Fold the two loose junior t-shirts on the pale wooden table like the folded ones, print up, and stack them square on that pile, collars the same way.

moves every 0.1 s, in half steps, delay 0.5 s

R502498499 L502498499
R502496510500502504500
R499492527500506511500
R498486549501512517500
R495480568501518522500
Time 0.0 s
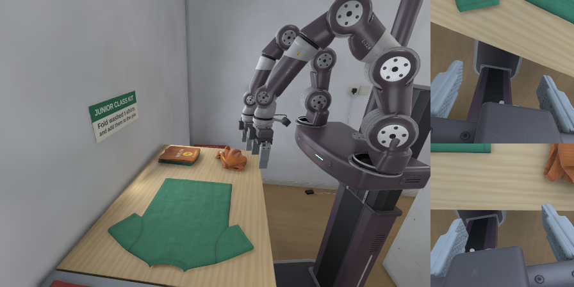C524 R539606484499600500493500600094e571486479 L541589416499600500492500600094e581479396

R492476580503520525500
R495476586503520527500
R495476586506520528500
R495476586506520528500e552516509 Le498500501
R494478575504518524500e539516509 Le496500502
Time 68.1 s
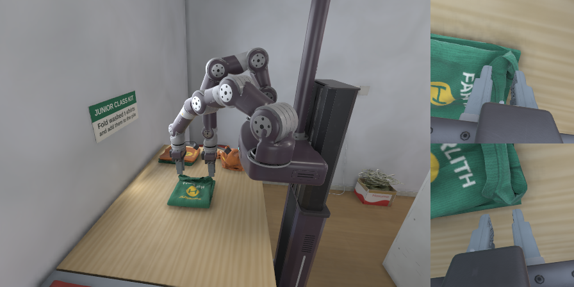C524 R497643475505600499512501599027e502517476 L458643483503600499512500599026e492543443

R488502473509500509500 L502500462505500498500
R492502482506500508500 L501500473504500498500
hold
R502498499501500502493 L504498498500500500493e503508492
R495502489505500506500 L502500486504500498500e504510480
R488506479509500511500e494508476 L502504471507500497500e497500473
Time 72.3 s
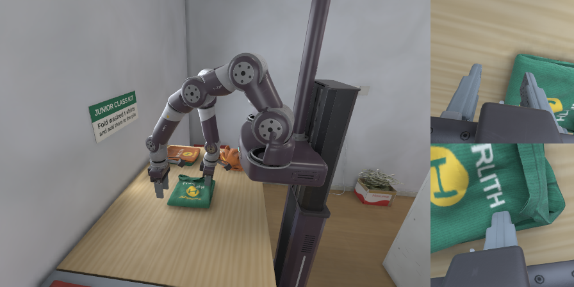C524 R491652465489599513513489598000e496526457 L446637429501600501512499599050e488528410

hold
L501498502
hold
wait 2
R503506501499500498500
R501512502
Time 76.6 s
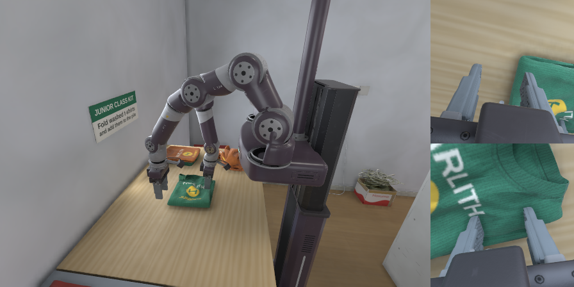C524 R492657474491599512513489599064e493531465 L446637428500600500512500599050e488528410

hold
hold
hold
hold
hold
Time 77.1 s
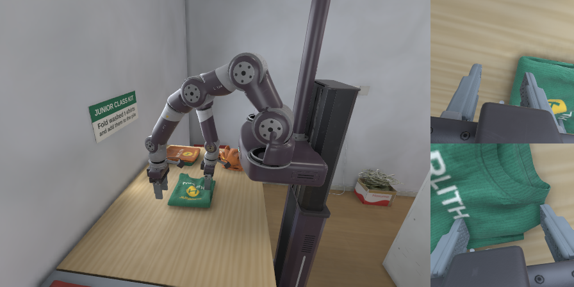C524 R492657477492599512513490599090e492531469 L446637428500600500512500599050e488528410

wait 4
R502484499500500500500
R502466499499500498495
R500446496497500497494
R501434488494500496484
R505434472493500494500
R506442455490500493487
R505452443490500493500
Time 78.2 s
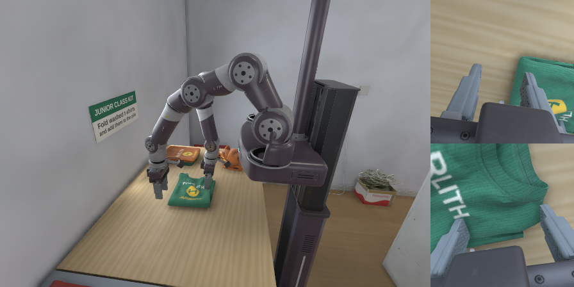C524 R492655477492599511513490599090e493530470 L446637428500600500512500599050e488528410

R507462438492500493494
R508474444495500494500
R505484458496500495500
R503492477
hold
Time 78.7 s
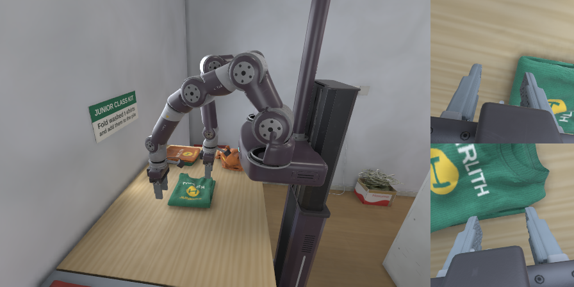C524 R493639470496600505512496599056e498514469 L446637428500600500512500599050e488528410

hold
hold
R499498498 L501500497 B500500499
R497498493500498500500 L500500489500498500500 B499500496
R492498488500496500500 L498498481501496502500 B498499491
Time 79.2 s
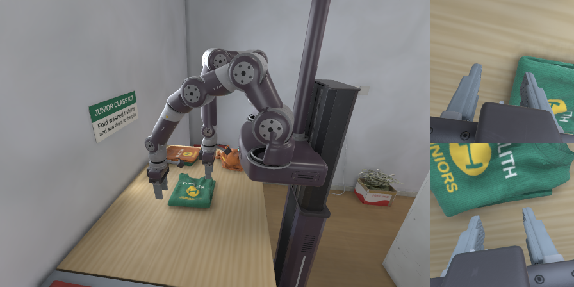C524 R494634459500600501512499599050e501508461 L446637428500600500512500599050e488528410

R491498484500494500500 L497496475501494502500 B497498486
R490498483498492501500 L498498470500494500500 B496498483
R486500480498492501500 L496498467498492501500 B495498481
R486500478500492500500 L495498465498492501500 B495498480
R485498476500492500500 L495498465500492500500 B496498480
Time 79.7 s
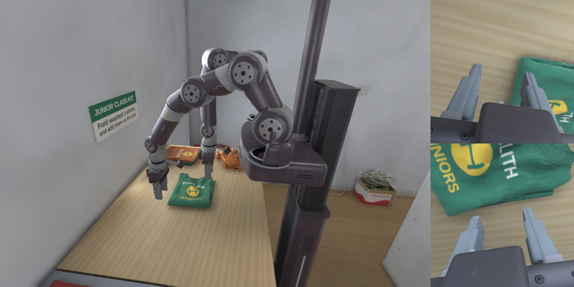C524 R494634459500600501512499599050e501508461 L445637427500600500512500599050e488528410

R486498478500494500500 L494498468500492500500 B496498482
R488500483500494500500 L497498473500494500500 B496498485
R493500490 L500498480 B497499489
R498498495 L501498488498498501500 B499499493
R498498496
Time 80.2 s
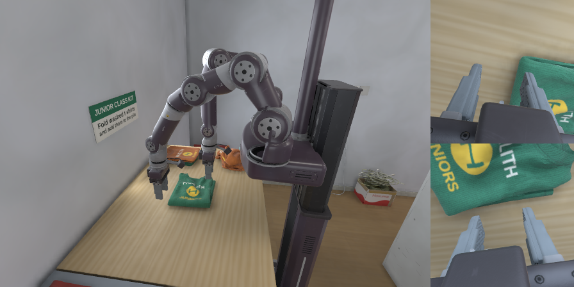C524 R494634459500600501512499599050e501508461 L446637427500600500512500599050e488527411

R499498498500498500500
hold
hold
hold
hold
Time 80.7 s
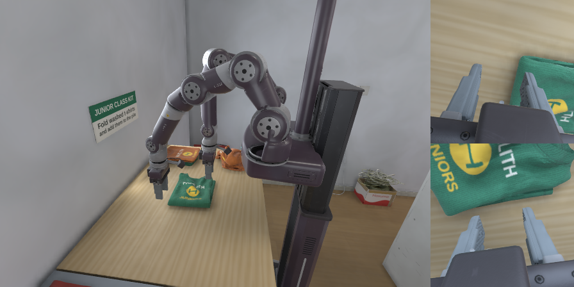C524 R494634459500600501513499599050e501508461 L446637427500600500512500599050e488526412

hold
hold
hold
hold
hold
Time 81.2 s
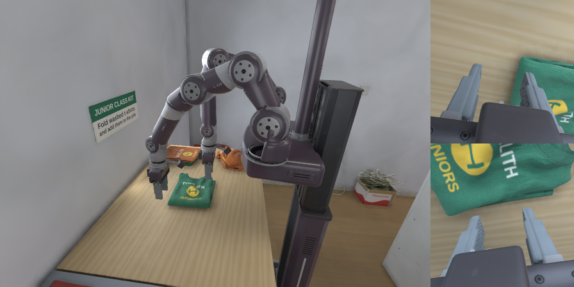C524 R494634459500600501512499599050e501508461 L446637427500600500512500599050e488526412

hold
R503500503e501502502
Re501502502
Re500500500
R504498498502500499500e499500498
R503502492504500498500e501504487
R501506482508500499500
R498510472512500497500
R500514465515500495500
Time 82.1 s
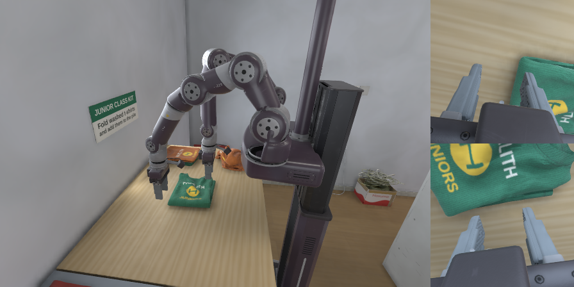C524 R494634459500600501512499599050e501508462 L446637427500600500512500599050e488526412

R499512470514500496500e505518454 Le500502500
R499506474510502498500e514514472
R504500485505502498500
hold
hold
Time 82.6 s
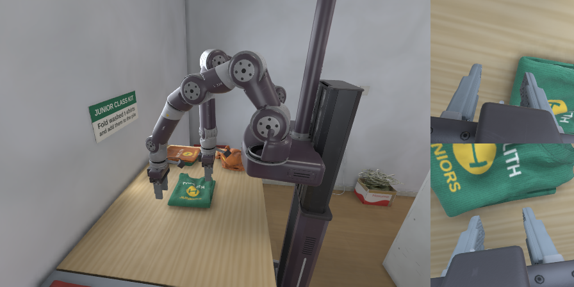C524 R494636456502600506512494599050e499509455 L446637428500600500512500599050e488526412

R500500500
hold
hold
R502498499500498500500 L501498497 B500500499
R499498498 L501498493500498500500 B499500496
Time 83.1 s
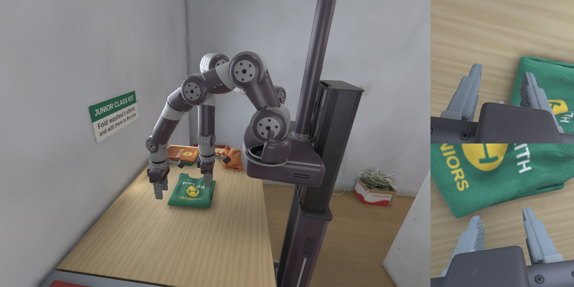C524 R494638450504599514512485598050e500512447 L446637427500600500512500599050e488526412

R498500495498498501500 L500498489500496500500 B498499493
R496500491498496501500 L500498485500496500500 B498499490
R495498489500494500500 L500498480500496500500 B498499488
R493498485500494500500 L498498477500494500500 B497499486
R490500483500494500500 L496498471500492500500 B496499484
